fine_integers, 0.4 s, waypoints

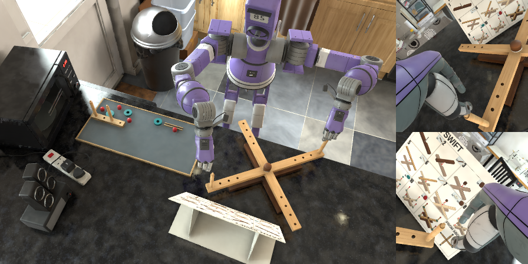R 689 -140 242, 0 1 -100, 98 18 0, 15, tips 15 26 125, 15 68 126, 7 43 74, -10 40 66. L 463 318 226, 1 -1 -100, -99 17 -1, 9, tips 15 -30 124, 16 -64 125, 7 -43 73, -10 -40 65. Base. Camera 1295 -80 1345, -56 -9 -82, -17 99 1
68931,-13987,24156,-20074,-24110,-59,1503,1468,2556,12466,1494,6814,12598,651,4304,7367,-995,4027,6598,46322,31846,22620,-20208,24046,-167,929,1528,-2969,12389,1561,-6445,12489,671,-4349,7288,-1015,-4030,6514,0,0,0

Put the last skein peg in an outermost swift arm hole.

69001,-13915,24186,-20063,-24111,-36,1485,1482,2491,12467,1463,6860,12593,631,4277,7336,-997,4026,6607,49928,24462,21861,-20216,24053,-140,1279,1490,-2774,12418,1521,-6620,12522,570,-4347,7381,-967,-4027,6638,-3,-18,-3
